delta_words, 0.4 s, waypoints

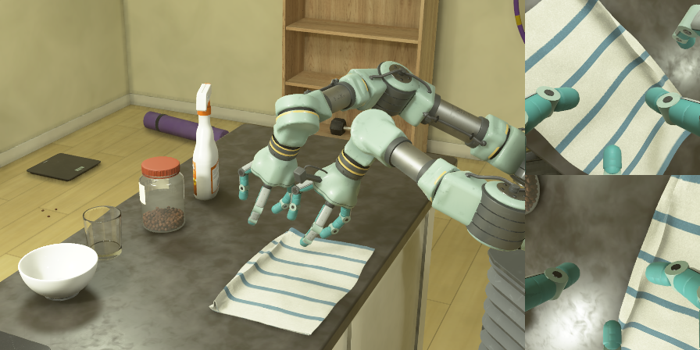R -10 708 1505, -31 91 26, 69 41 -60, 65, tips 0 -40 147, 36 20 147, -35 20 146. L 87 706 1404, -47 87 14, -67 -46 58, 65, tips 0 40 147, 35 -21 147, -35 -20 147. Camera 833, 0 39 92, 100 0 0

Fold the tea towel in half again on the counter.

R left 9 up 8 near 21 tipaway 1 ccw 15t500500500i500500500m499500500 L right 34 up 8 away 9 tipaway 7 ccw 9 tipright 7 open 1t500500500i501500500m500500500
